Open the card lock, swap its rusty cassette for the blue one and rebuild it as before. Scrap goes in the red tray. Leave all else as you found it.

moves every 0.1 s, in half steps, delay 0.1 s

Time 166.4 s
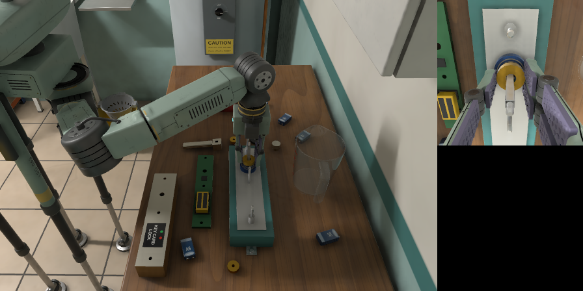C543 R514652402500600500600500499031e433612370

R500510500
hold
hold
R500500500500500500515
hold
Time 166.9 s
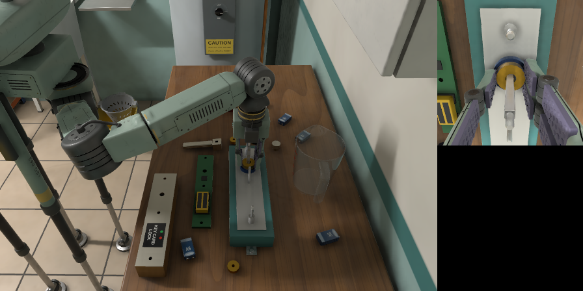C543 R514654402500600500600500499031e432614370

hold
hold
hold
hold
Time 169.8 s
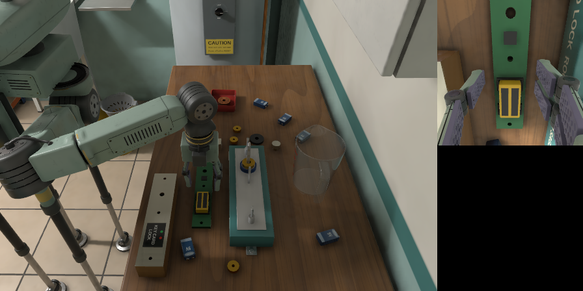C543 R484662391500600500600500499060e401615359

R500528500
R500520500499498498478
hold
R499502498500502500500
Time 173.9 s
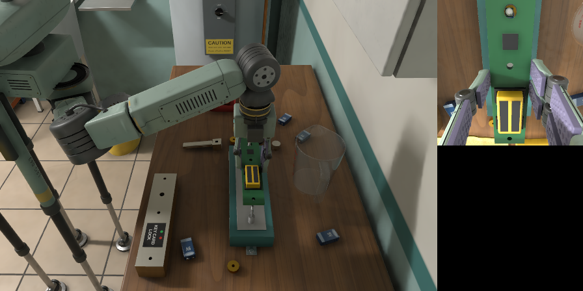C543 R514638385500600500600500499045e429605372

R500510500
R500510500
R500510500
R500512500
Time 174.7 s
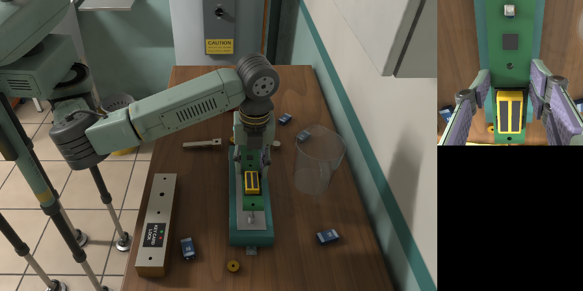C543 R514643385500600500600500499045e428607370

R500510500
R500510500
R500510500
R500510500
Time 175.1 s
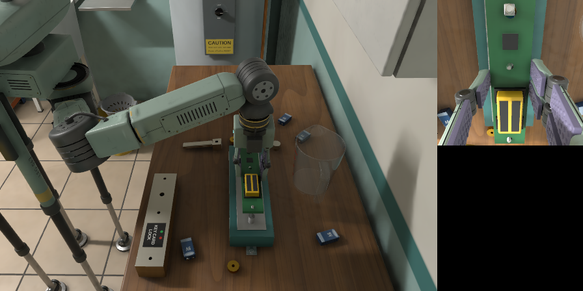C543 R514645385500600500600500499045e428608370

R500512500
R500512500
R500510500
R500510500
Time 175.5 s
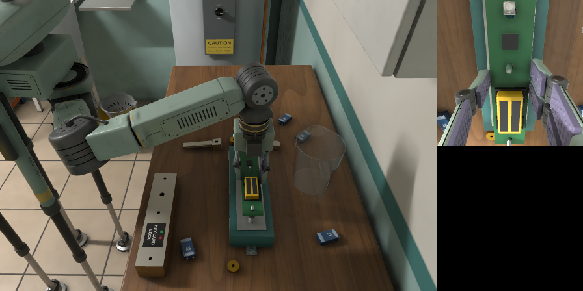C543 R514648385500600500600500499045e428610369

R500510500
R500512500
R500510500
R500510500
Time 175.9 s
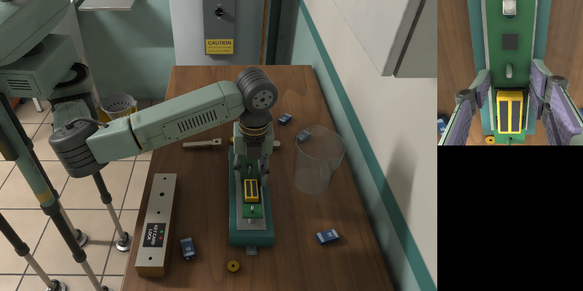C543 R514651385500600500600500499045e428611368

R500506500
hold
hold
R500500500500500500515
hold
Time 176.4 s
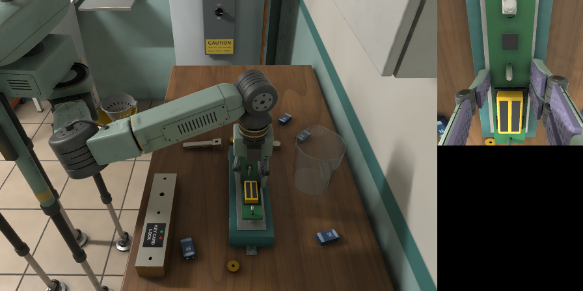C543 R514652385500600500600500499045e427611368

hold
hold
hold
hold
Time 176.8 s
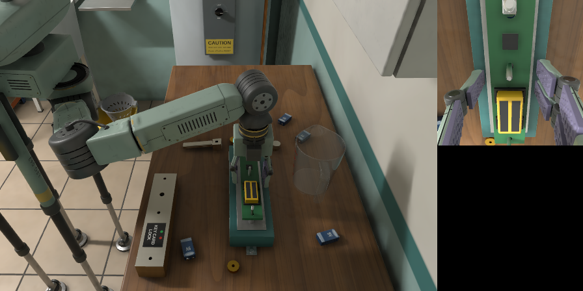C543 R514652385500600500600500499060e427611368

R500490500
R500474500
R497456499500500500515
R493446498
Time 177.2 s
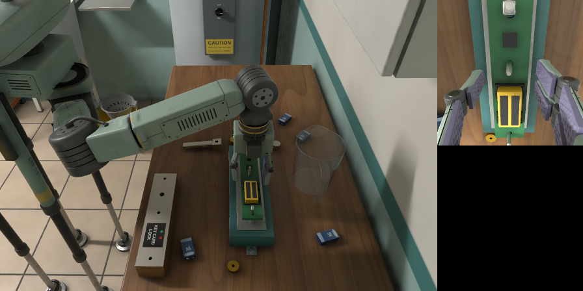C543 R514648385500600500600500499060e428610369

R474452491
R443468478
R417488467
R403504465
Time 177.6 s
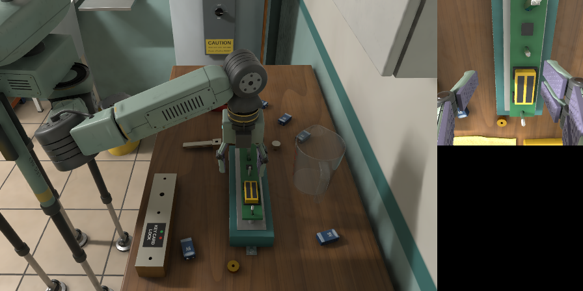C543 R506639382501600500600499499075e423606368

R401518464
R401524466
R401526466
R403526465e402518488
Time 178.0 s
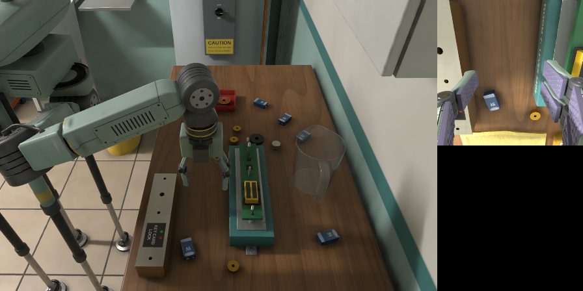C543 R485643374501600500600499499075e402609361

R403526463e400514495
R408524466e400498508
R422520472e414492514
R444516480e443498511
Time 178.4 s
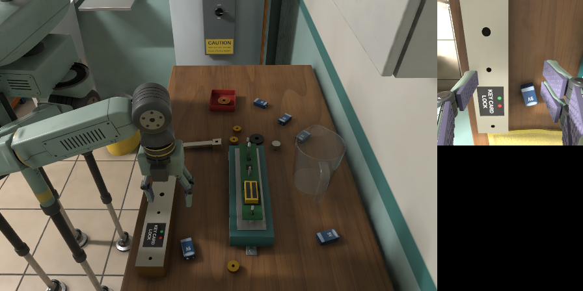C543 R465648367501600500600499499075e380611360

R467510489
R488504495
hold
hold
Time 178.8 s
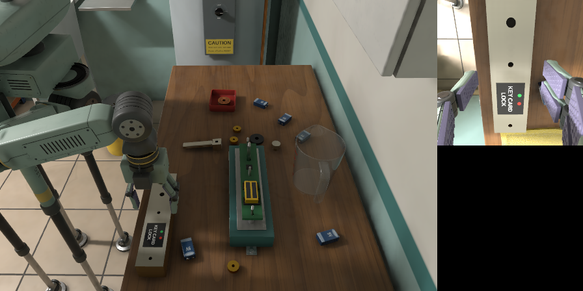C543 R459650365501600500600499499075e371612362

R502518499
R502536499
R502550499
R502552499
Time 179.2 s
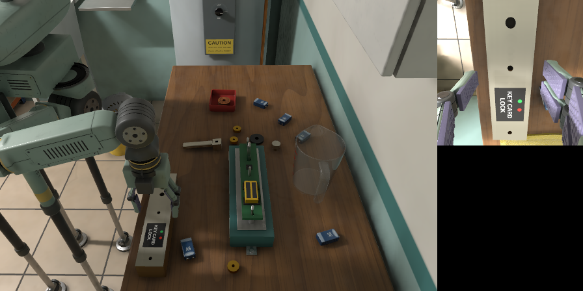C543 R459655365500600500600500499075e371613361

R500542500500498500500
R500530500500498500475
R500514500
R500504500500502500500
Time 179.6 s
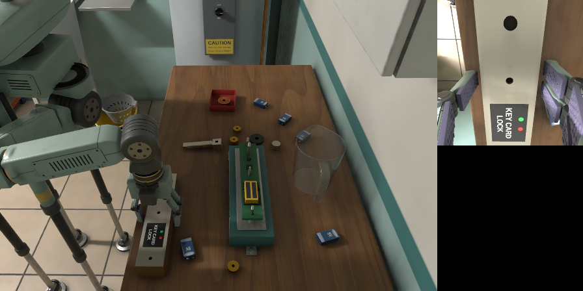C543 R459663364500600500600500500074e370618360

hold
hold
hold
hold
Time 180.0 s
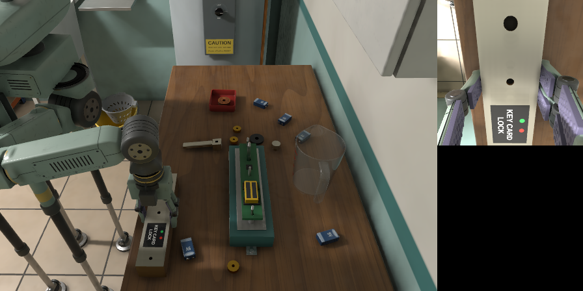C543 R459663364500600500600500499059e370618360

hold
R503482501
R509460503
R531442513
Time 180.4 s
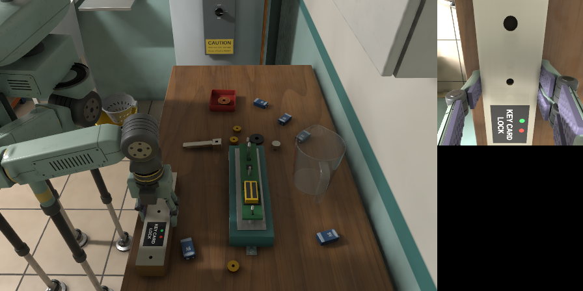C543 R460661365500600500600500499058e370618360

R555434523
R574432530
R581434533
R585436537
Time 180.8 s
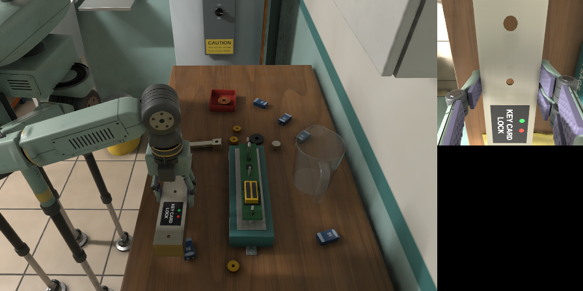C543 R472647370500600501600500499058e383610361

R584438535e595472515
R584440535
R584438535
R585440537e599480534
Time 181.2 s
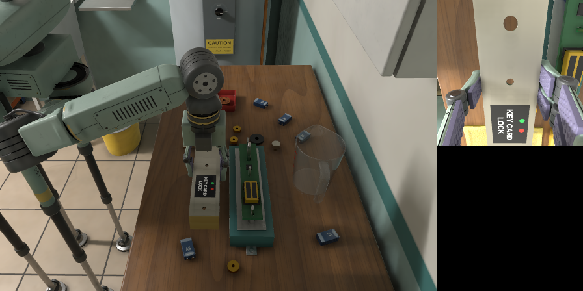C543 R490634377500600501600500499058e403603364

R587444538
R586460534
R578476530
R553508521
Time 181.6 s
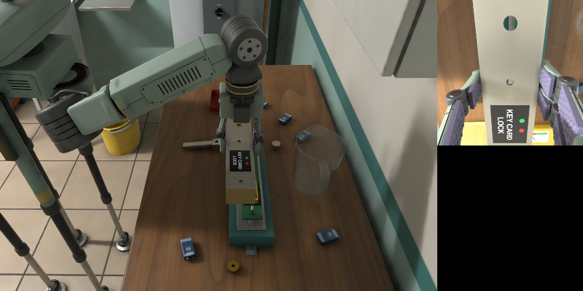C543 R509624385499600501600501499058e424598373

R526534511
R509550501
R502552499
R497546499
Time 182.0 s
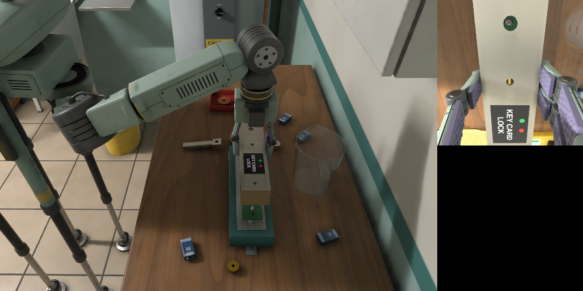C543 R514631387500600500600500499058e431601375

R498536501
R500520500
hold
hold
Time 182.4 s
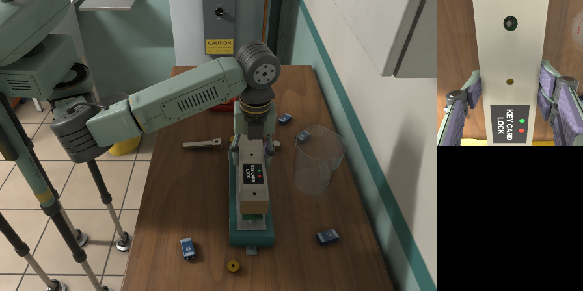C543 R514638387500600500600500499058e429604372

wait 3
R498502501
R498508501
R500510500
R500510500
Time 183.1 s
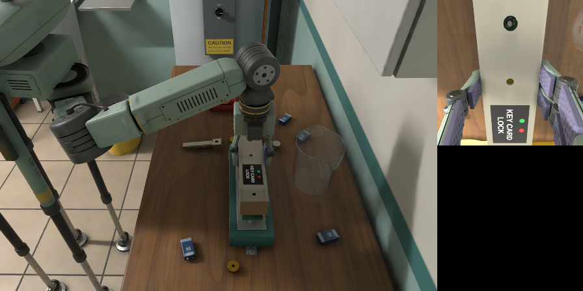C543 R514639387500600500600500499058e429605372

R500510500
R500510500
R500508500
R500508500
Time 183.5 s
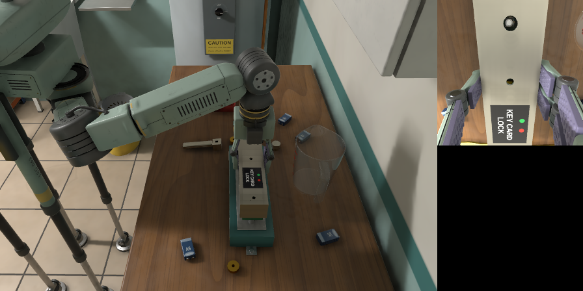C543 R514642387500600500600500499058e429606371

R500510500
R500510500
R500510500
R498508501
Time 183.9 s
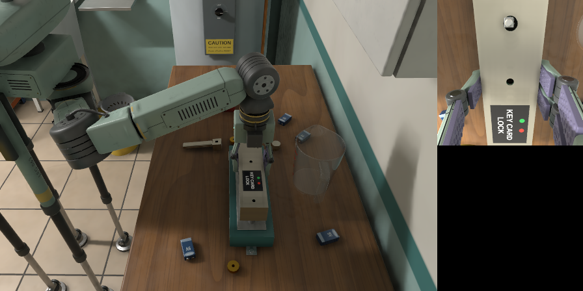C543 R514644387500600500600500499058e429607370

R498508501
R500508500
R500510500
R500510500
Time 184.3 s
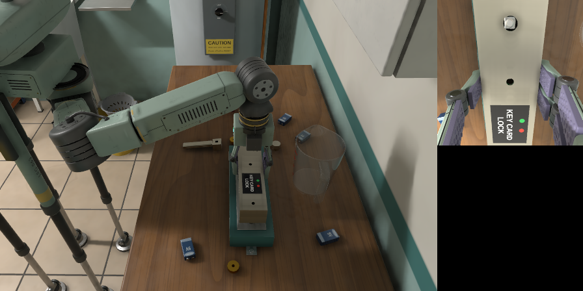C543 R514646387500600500600500499058e428608370

R500510500
R500508500
R500510500
R500510500
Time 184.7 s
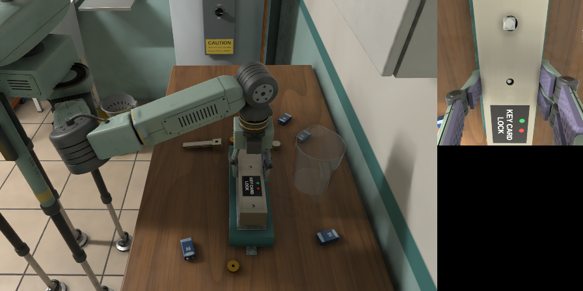C543 R514649387500600500600500499058e428609369

R500510500
R500510500
hold
hold
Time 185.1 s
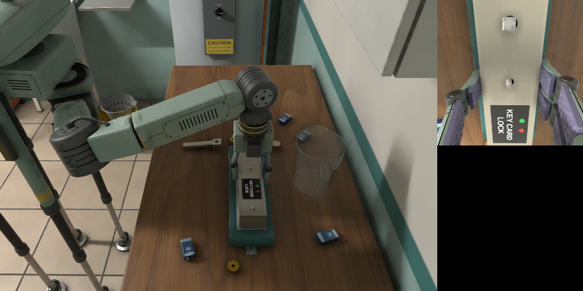C543 R514651387500600500600500499058e428611369

R500500500500500500516
hold
hold
hold
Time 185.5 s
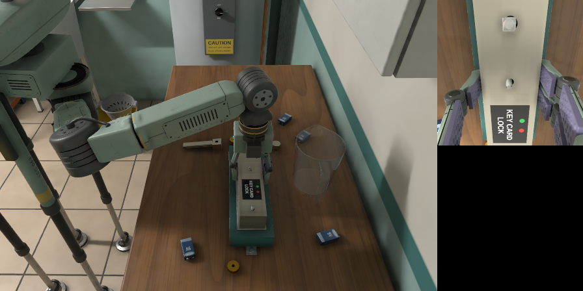C543 R514651387500600500600500499063e428611369

hold
hold
R500498500
R500480500
R501460502500500500461
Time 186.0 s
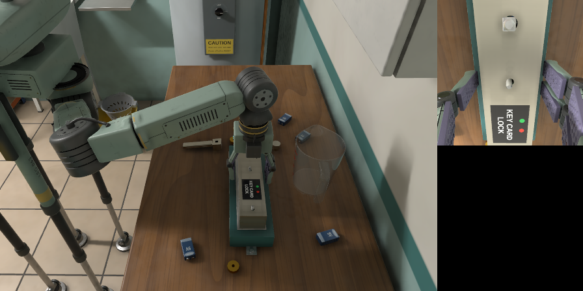C543 R514651387500600500600500499075e428611369

R499444504
R498438513
R496434543
R496440575
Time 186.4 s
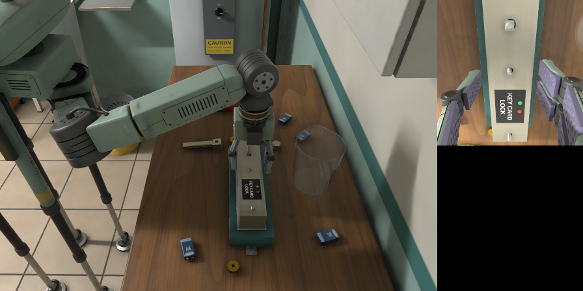C543 R514641388500600500600500499062e429606371

R494456596
R491478601
R491510601
R492536603
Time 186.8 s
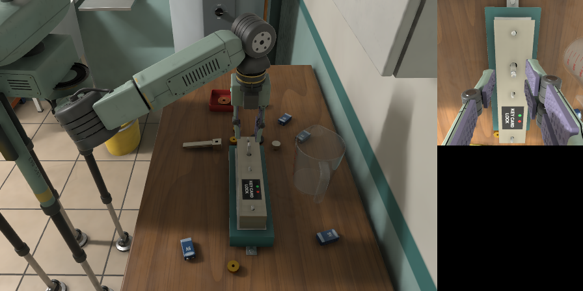C543 R513631407500600500600500499035e432599377

R492554597
R493560594
R493562592e528508515
R493564592e540526515
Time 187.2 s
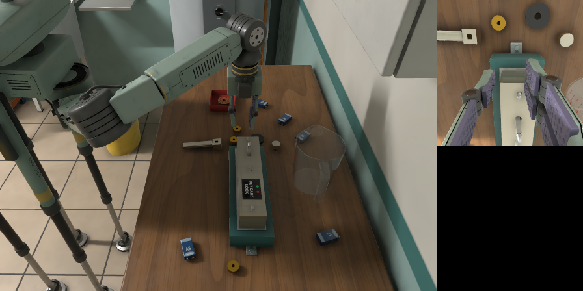C543 R511641428500600499600500499036e438601379

R492564590e550544514
R494562583
R496544562
R495530545
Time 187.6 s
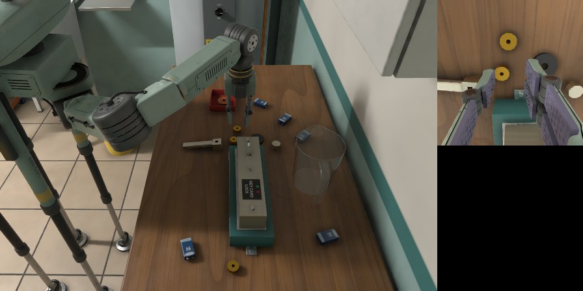C543 R509654447500600500600500499036e447607383

R498514521
hold
hold
hold
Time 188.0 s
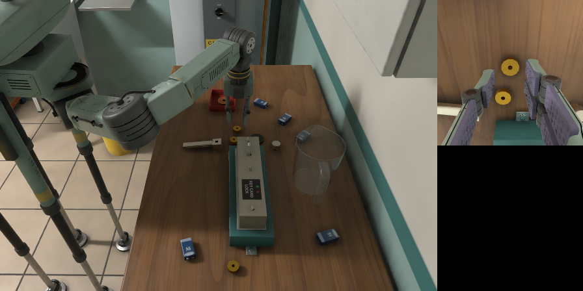C543 R509659453500600500600500499036e450608385

R500512500
R500528500
R502538499
R503538501
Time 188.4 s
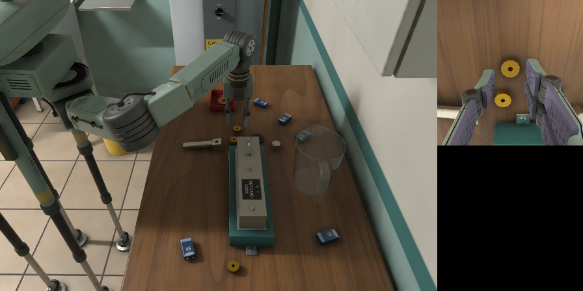C543 R509661453500600500600500499036e450609385

R500532500
R500522500500498500481
R500510500500500500500
hold
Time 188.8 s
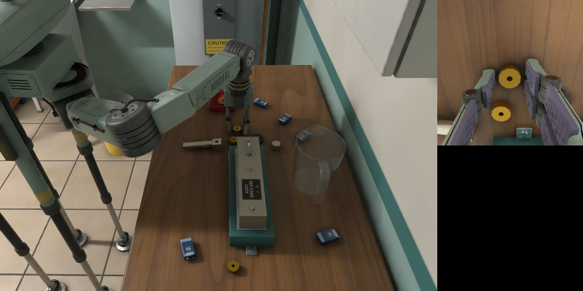C543 R509668453500600500600500499035e451612384

hold
hold
R499484498500498500500
R500464494500490500500
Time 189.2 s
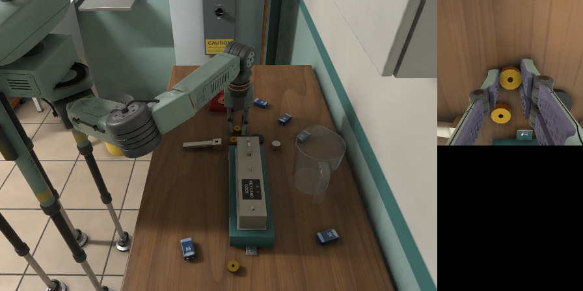C543 R509668453500600500600500499023e451613384

R505446475500462500490
R507436454500432500500
R510434436500414500500
R512432425500406500500
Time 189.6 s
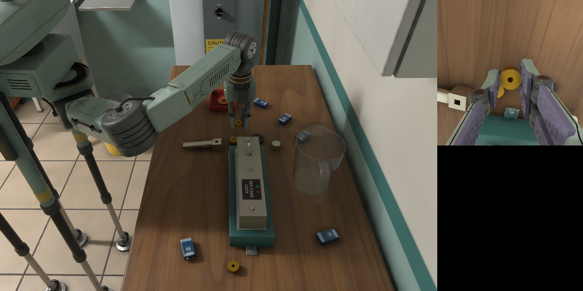C543 R510658448500600500597500525023e448611382

R512434423498406501500
R512438423498406501500e476480491
R513440419498404501500e475474493
R511448421498410501500e481486493
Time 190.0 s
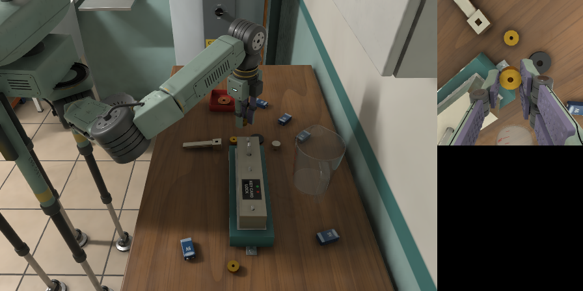C543 R512644431500600500558500581023e444611379

R510470432500424500500e481486491
R507494450500442500500e482490491
R506514471497464499500e489504491
R503526489497482499500e495514491
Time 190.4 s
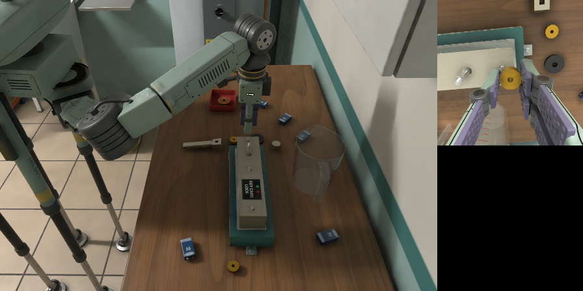C543 R514637417499600501506499600023e440608377

R501520497500492500500
hold
hold
hold
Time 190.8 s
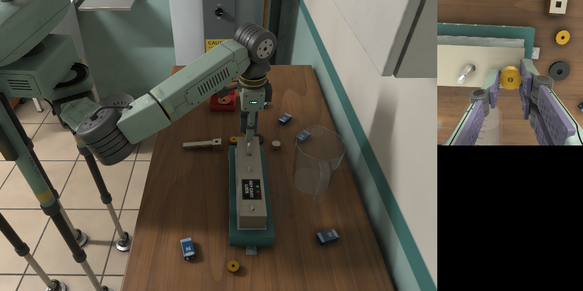C543 R515641415500600500497500600023e439610376

R501500502
R501504502
R500508500
R500510500
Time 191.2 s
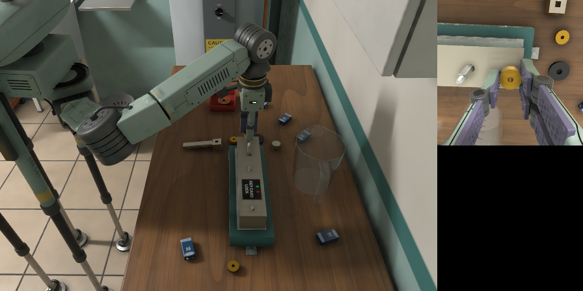C543 R515641416500600500497500600023e439610376

R500510500
R500512500
R500514500
R500500500
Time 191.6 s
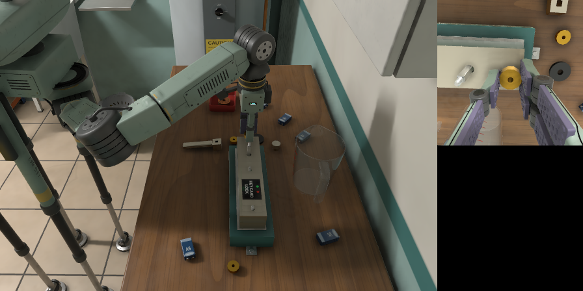C543 R515642416500600500498500600023e439610375

hold
hold
hold
hold
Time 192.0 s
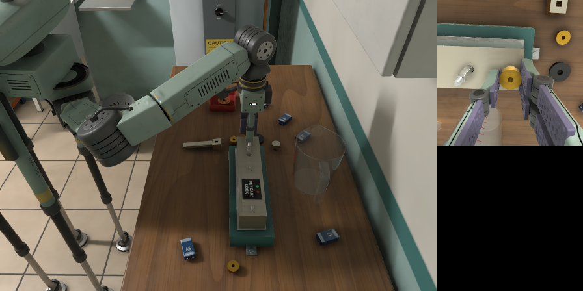C543 R515642416500600500497500600023e439610376

hold
R500502500
R500504500
R500506500
R500508500
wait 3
R498506501
R500506500
R503508501
hold
R502506499
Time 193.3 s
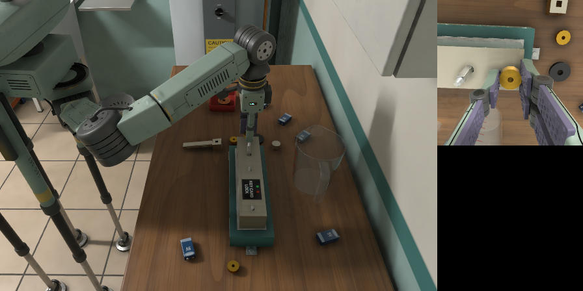C543 R515642416500600500498500600023e440610376

R501506497
R501508497
hold
R499506496
hold
R497508499
R498508501
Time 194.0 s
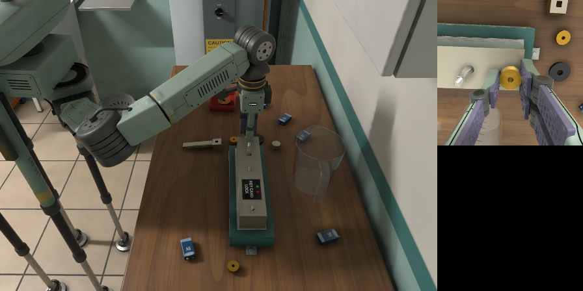C543 R515642415500600500497500600023e439611375

hold
R499508503
R499506504
hold
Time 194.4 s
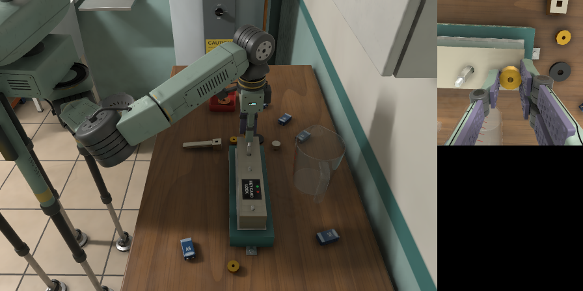C543 R515642416500600500498500600023e439610375

R501508504
R504508505
R506506505
R507506502
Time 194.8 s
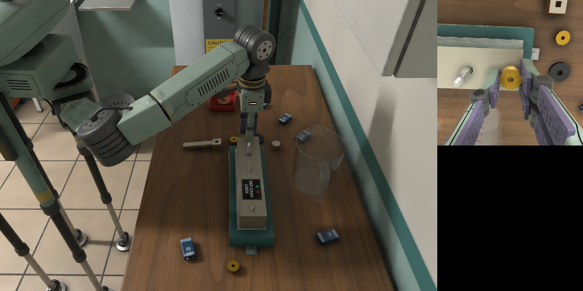C543 R515642416500600500498500600023e440610376

R506508498
R505508494
hold
R502508493
